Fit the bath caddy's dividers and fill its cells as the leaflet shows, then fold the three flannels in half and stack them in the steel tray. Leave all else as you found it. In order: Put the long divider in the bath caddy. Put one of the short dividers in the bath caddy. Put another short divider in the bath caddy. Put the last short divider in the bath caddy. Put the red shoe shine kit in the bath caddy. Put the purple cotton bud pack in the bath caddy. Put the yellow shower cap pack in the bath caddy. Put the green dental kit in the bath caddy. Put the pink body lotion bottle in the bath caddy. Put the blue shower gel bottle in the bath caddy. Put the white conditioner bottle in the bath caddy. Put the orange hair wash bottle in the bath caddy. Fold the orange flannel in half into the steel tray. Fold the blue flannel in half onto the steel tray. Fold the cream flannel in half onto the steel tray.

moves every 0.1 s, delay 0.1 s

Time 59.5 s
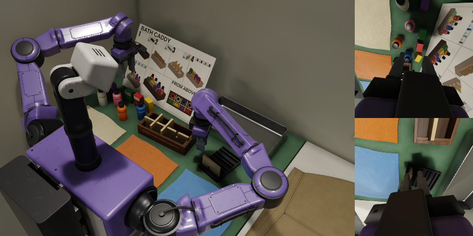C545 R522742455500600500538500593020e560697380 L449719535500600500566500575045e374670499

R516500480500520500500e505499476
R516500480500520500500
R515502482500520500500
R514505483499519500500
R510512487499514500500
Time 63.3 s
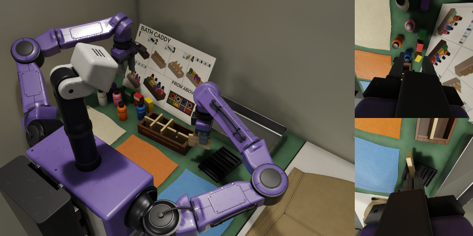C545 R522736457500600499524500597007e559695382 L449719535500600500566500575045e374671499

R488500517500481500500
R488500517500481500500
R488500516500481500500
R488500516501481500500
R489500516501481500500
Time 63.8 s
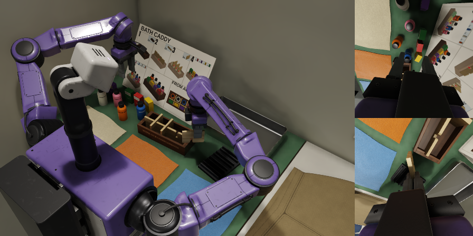C545 R517736464500600499493501600007e555698391 L449719535500600500566500575045e374670499

R489500516501481500500
R489500516500481500500e490510518
R488500516500480500500
R488500516500480500500
R488500517501481500500
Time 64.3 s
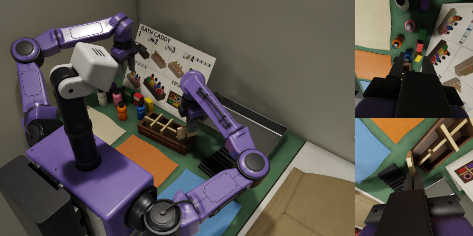C545 R512736472500600499462501593007e551701400 L449719535500600500566500575045e374670499

R489500517501481500500
R489500516501481500500
R489500516500481500500e485509518
R488500516500481500500
R488500516500481500500
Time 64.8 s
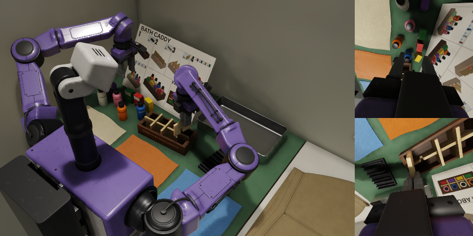C545 R507736480500600499436500577007e545704408 L449719535500600500566500575045e374670499

R489501516501481500500
R490505513501483500500
R492509511501487500500
R495511506500492500500
R498511503
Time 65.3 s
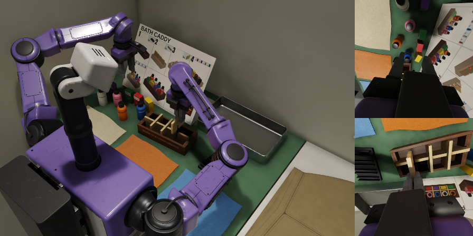C545 R502738486500600500418500557007e538708414 L449719535500600500566500575045e374670499

R500507500
hold
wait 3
R500500500
hold
R500501500
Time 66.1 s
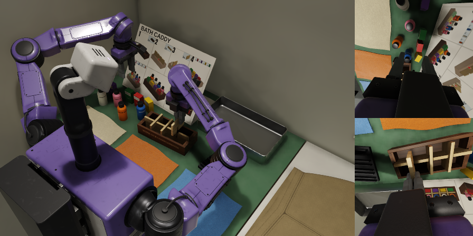C545 R502740487500600500417500556007e538710415 L449719535500600500566500575045e374670499

R500503500
R500504500
R500505500e499507500
R500506500
R500507500
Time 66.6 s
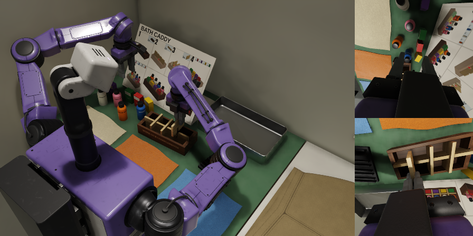C545 R502742487500600500417500556007e538711415 L449719535500600500566500575045e374670499

R500507500
R500507499
R500506499
R500506500
R500506500
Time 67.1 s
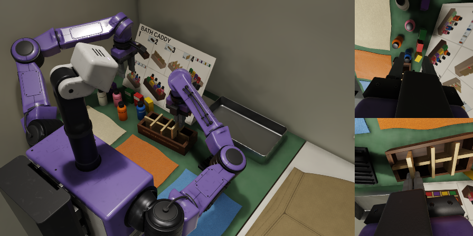C545 R502745487500600500417500556007e538714414 L449719535500600500566500575045e374670499

R500507500
R500507500
R500507500
R500506500
R500506500
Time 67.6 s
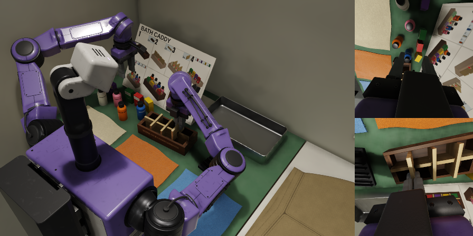C545 R502748487500600500417500556007e538716414 L449719535500600500566500575045e374670499

R500507500
R500507500e499508499
R500506500e498510499
R500506500e499507499
R500507500e500504499
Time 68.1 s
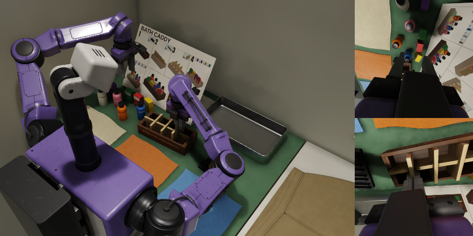C545 R502751487500600500417500556007e537719414 L449719535500600500566500575045e374671499

R500507500e500504499
R500507500
R500507500
R500507500
R500506500
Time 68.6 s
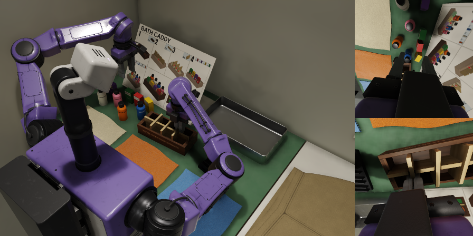C545 R502755487500600500417500556007e537721413 L449719535500600500566500575045e374671499

R500505500
R500500500
hold
hold
hold
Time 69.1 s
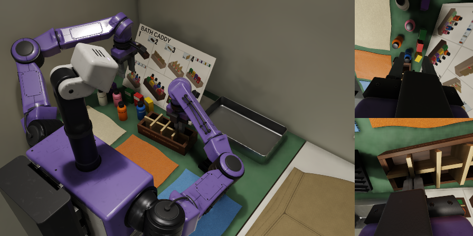C545 R502755487500600500417500556007e537721413 L449719535500600500566500575045e374671499

hold
hold
R500501500
R500502500
R500504500
hold
R500505500
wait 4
R500503500
R500501500500500500513
hold
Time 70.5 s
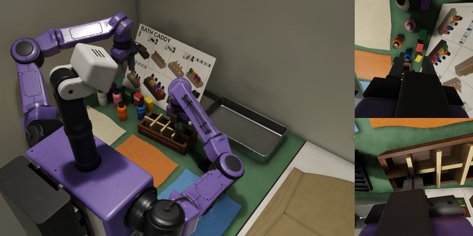C545 R502755487500600500417500556007e537721413 L449719535500600500566500575045e374671499

R500500500
hold
hold
hold
hold
R500492500
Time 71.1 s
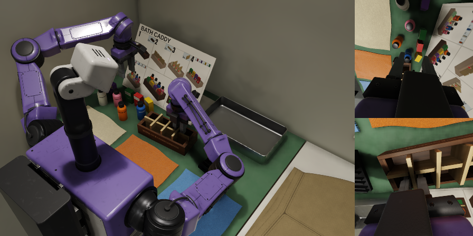C545 R502755487500600500417500556020e537721413 L449719535500600500566500575045e374671499

R500483499
R501473499e502481503
R501467498500501500500e503479501
R503468493500505500500
R505474487500509500503
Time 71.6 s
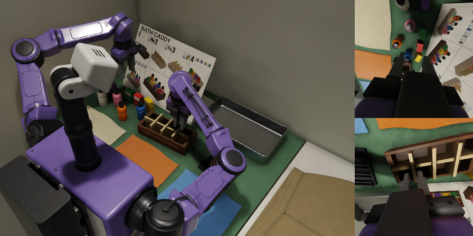C545 R502745486500600500417500556020e538715414 L449719535500600500566500575045e374671499

R508483481500514500500
R510490477500517500504
R511494474499519500500
R511495473499520500500e519490478
R511496473499520501500
